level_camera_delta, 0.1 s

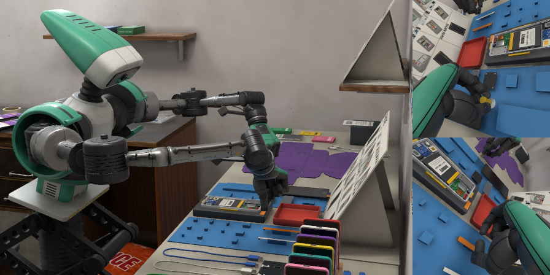R 146 546 1379, 14 99 0, 29 -5 96, 2, tips 18 32 105, 19 55 105, 7 43 73, -10 40 65, -21 39 59. L 151 540 1675, 0 100 0, -31 0 95, 4, tips 15 -36 125, 24 -55 126, 6 -56 125, -10 -43 56, -22 -42 51. Base. Camera 614, 0 25 97, 100 2 0

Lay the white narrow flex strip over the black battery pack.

R528500456496500496503t500501501i499505502m500500501r500500502l500500502 L500500500500500500496t501488496i498508497m500505498r500500500l500500500 B500500500
